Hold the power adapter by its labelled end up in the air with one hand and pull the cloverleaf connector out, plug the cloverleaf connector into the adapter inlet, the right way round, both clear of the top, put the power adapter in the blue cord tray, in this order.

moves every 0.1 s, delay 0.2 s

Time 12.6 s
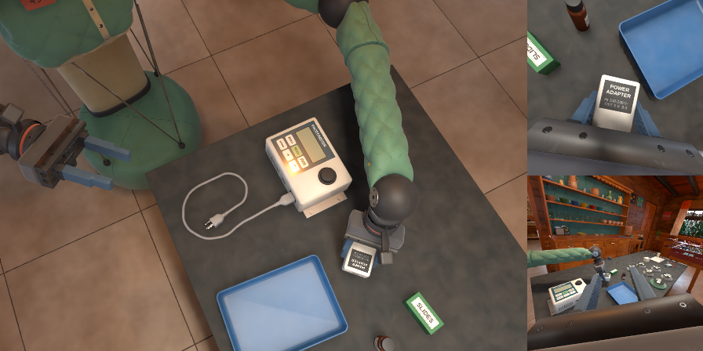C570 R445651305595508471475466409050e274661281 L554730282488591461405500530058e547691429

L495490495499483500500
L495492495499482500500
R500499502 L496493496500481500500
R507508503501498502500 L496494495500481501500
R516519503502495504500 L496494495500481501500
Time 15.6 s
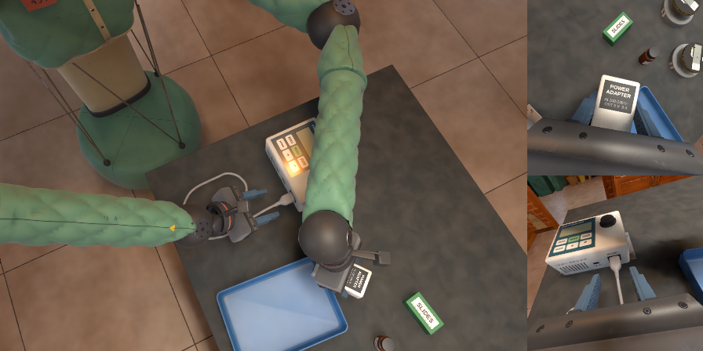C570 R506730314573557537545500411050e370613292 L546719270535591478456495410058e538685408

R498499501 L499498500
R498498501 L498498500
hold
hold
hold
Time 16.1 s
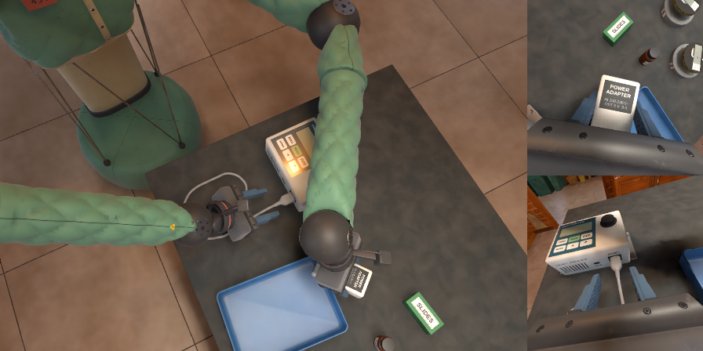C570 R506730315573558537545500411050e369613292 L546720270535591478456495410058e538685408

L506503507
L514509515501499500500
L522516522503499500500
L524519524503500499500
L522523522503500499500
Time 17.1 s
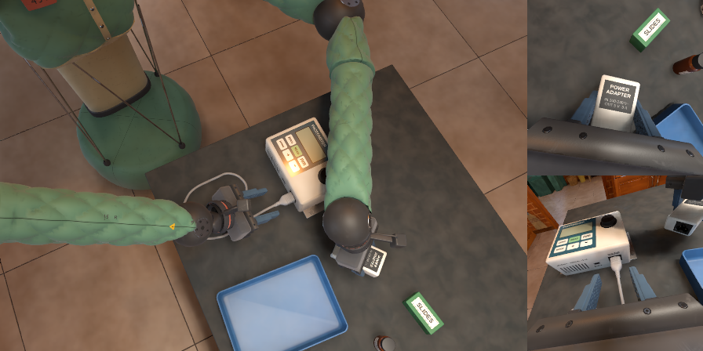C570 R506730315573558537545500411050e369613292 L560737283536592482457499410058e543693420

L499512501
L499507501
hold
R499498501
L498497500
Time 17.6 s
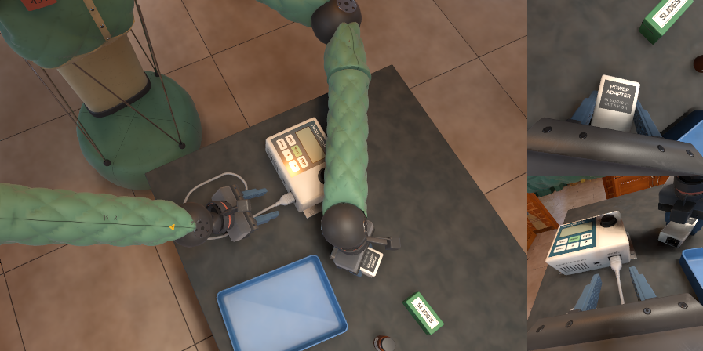C570 R506730315573558537545500411050e369613292 L560746284536592483457500410058e542696420

hold
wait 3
L498496501
hold
hold
hold
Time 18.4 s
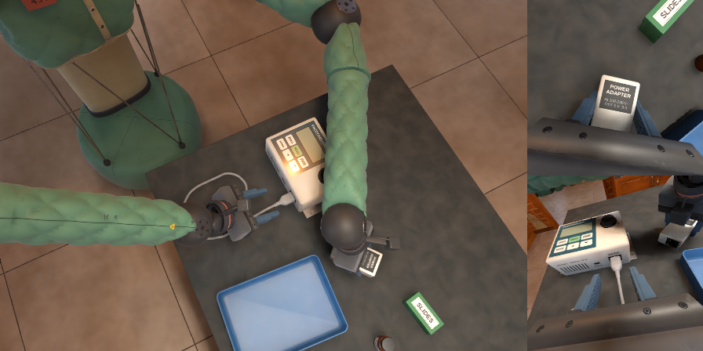C570 R506730315573558537545500411050e369613292 L560746284536592483457500410058e542696420

L499498500500500500514
hold
hold
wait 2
L504498498
L508497496
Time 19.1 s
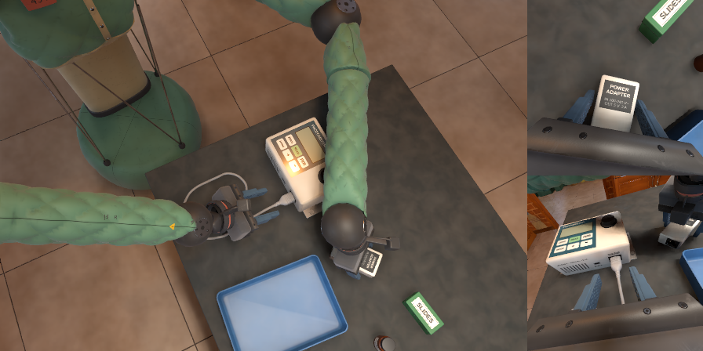C570 R506730315573558537545500411050e369613292 L560745284536592483457500410072e542696420

L506497497
L501497499499500499497
L498498500499500499497
hold
hold
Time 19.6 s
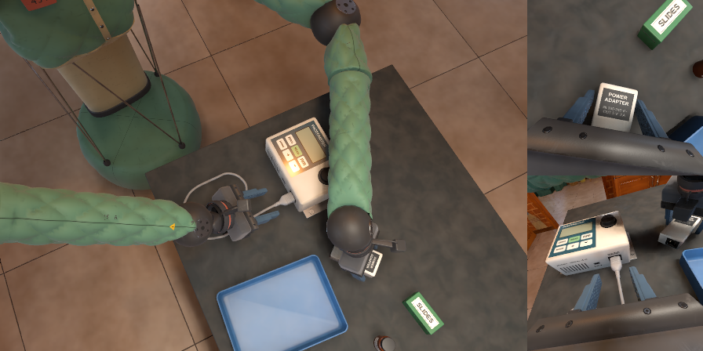C570 R506730315573558537545500411050e369613292 L563745282537591482457500410069e542695420

L499498500500500500460
L499498500500500500460
L499498501500500500490
L499498501500500500490
L499498501500500500490
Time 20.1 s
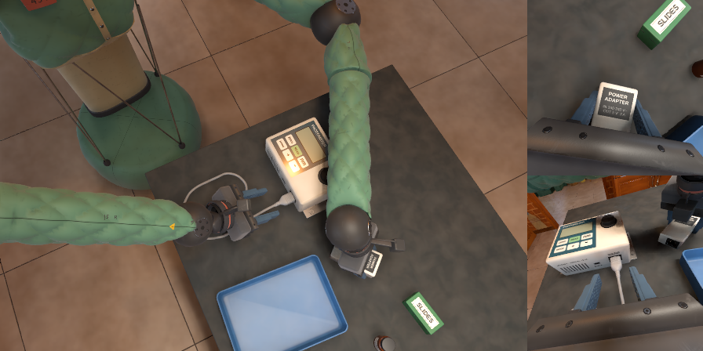C570 R506730315573558537545500411050e369613292 L563745282537591482457500410058e542696419

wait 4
L499489500
L498479500
L498469499e498487490
L496465499
L494463497
L489467495
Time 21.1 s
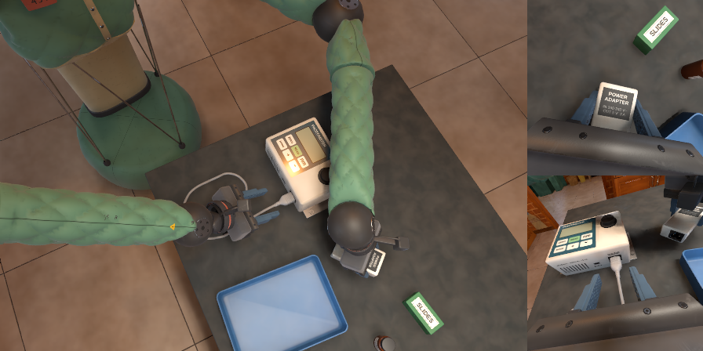C570 R506730315573558537545500411050e369613291 L562735282537591482457500410058e543690419

L485471491499500501500
L480472487498500501500
L475474484498500501500
L472476481498500501500
L473480482498500501500
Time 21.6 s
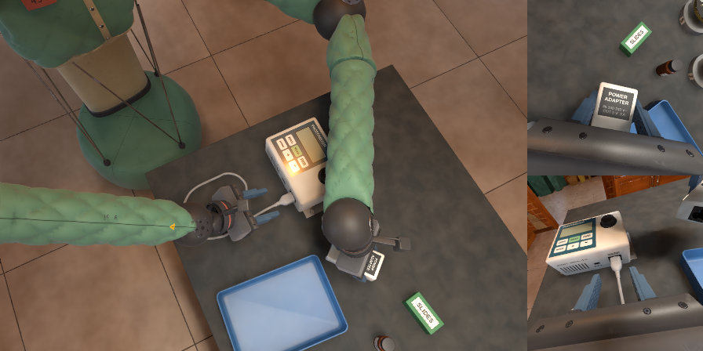C570 R506730315573558537545500411050e369613291 L554721276536591480457497410058e541685414

L477486485498500501500
L486492492
hold
hold
hold
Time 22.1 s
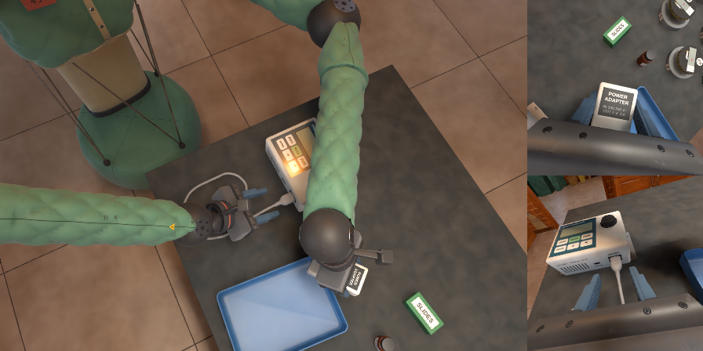C570 R506730315573558537545500411050e370613292 L546716270535591478457494410058e538683408

R503503502
R509508505
R514512507500501500500
R516513507
R515513507
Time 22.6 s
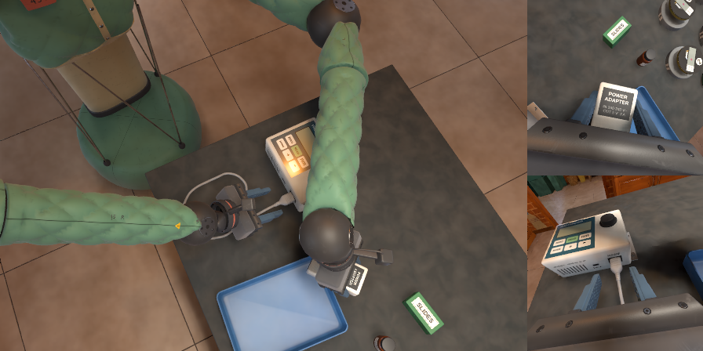C570 R509733316573558536545500411050e373617291 L546716270534591478457494410058e538683408

R513511508
R510507506e519515504
R507505505e517512504
Re513508504
hold
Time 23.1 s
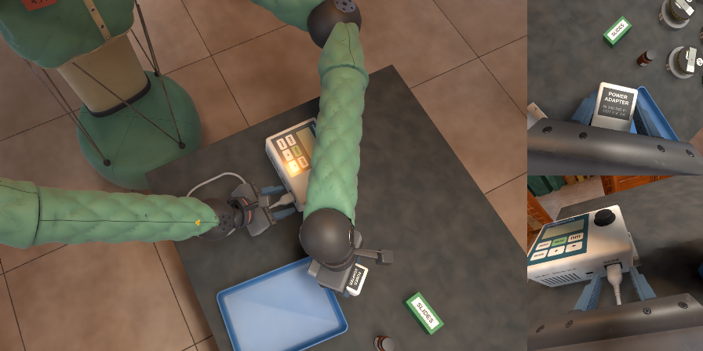C570 R516739320573558536544500410050e379624292 L546716270534591478457494410058e538683408

hold
R499498500501501500460
R499499500501500500460
R499499500500500499460
R499499501500500499460
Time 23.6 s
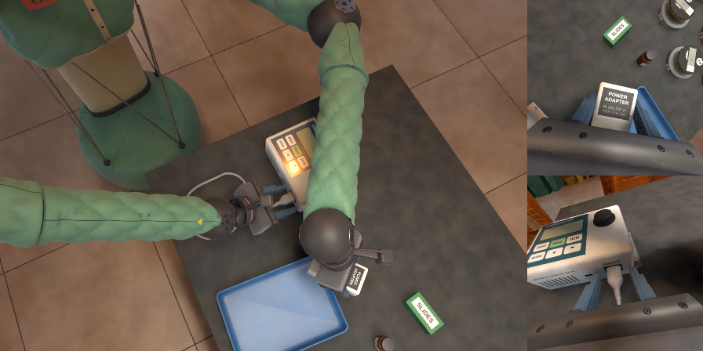C570 R517739320573557536544501410043e380624292 L546716270534591478457494410058e538683408

R498499500500500500476
hold
hold
R496499499
R493499498
R489499496
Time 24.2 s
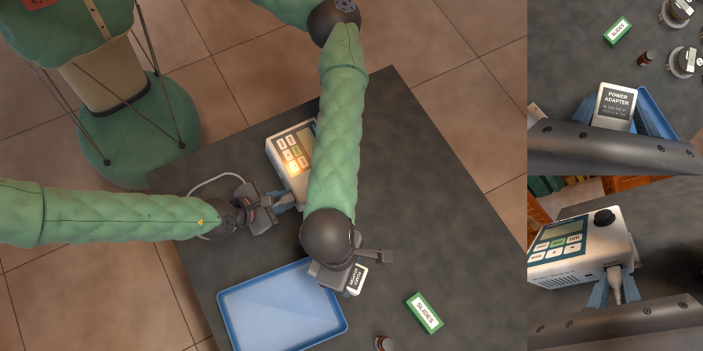C570 R517739320574557536544500410024e379624292 L546716270534591478457494410058e538683408

R485499494e500499500
R481499492e499497500
R479497492e498494501 L497496501
R484488494e501488505 L497497500
R494477498e506481510 L500498501
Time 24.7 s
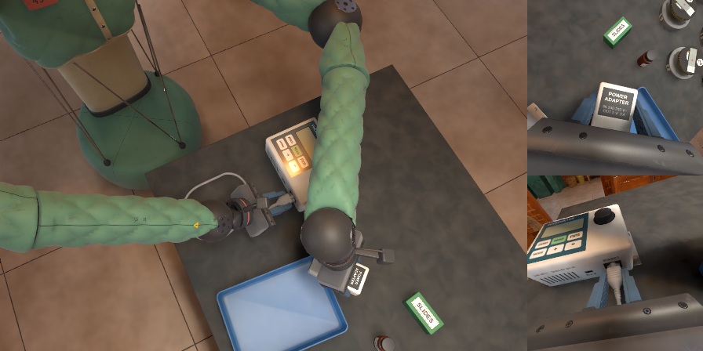C570 R513739318574557536544500410024e374624289 L546716270534591478457494410058e538683407

R498467499500501500500e506473513
R497463499
R496466494499504500500
R497473490499508500500
R498483486500512500500
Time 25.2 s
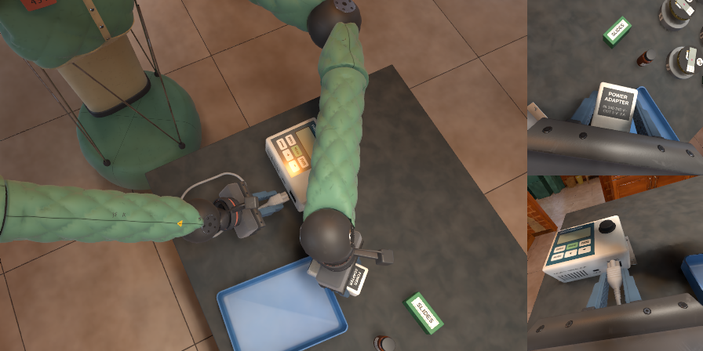C570 R510725316574557535543500410024e370610294 L546716270534591478457494410058e538683408

R499490482500515499500 L498498500
R500494481499516500500
R499495481499517500500
R500494482498518500500e479554476
R498495481498518500500e480557478 L499497501
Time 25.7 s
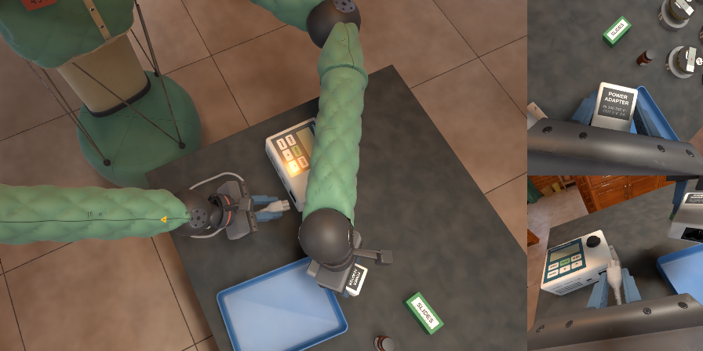C570 R510719307580558516520499402024e357620285 L546716270535591478457494410058e538683408

R498495480499517499500e488547485
R499494480499517499500e496537491
R499494480499518500500e502529495
R498495480499518500500e505523497
R498494480498518499500
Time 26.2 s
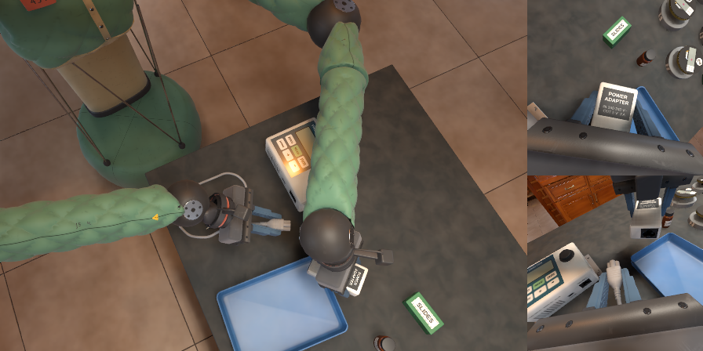C570 R510717296581558489488497401024e349641277 L546716270535591478457494410058e538683408

R499494481498517499500
R502495483499515500500
R506496484499511500500
R510497488499507500500
R511498493
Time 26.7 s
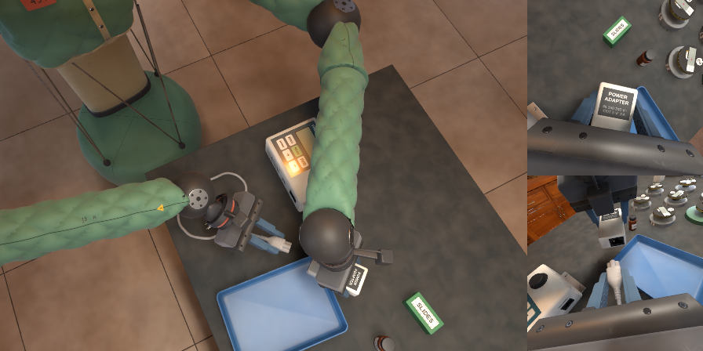C570 R510715286574557464460495409024e352646277 L546716270535591478457494410058e538683408

R507498497
R501498499 L498497501
hold
hold
hold
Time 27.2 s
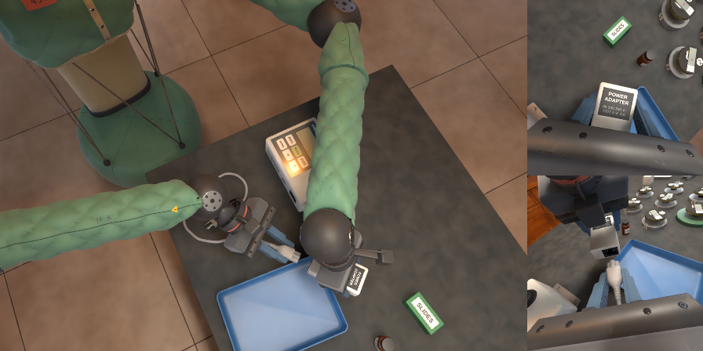C570 R514715283572557461456494410024e355646278 L546716270534591478457494410058e538683408

hold
R504499499501500501500
R508499498501500502500
R510498497
R509498496
